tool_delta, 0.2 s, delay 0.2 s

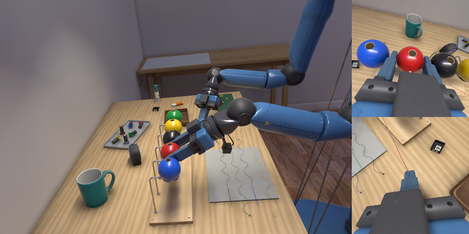R 47 538 1044, -38 69 -61, -85 0 53, 0. L -57 429 670, -87 49 3, 3 0 100, 59. Camera 591, -5 43 90, 99 11 0

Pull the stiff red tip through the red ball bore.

R505495520 L500500501500500500491
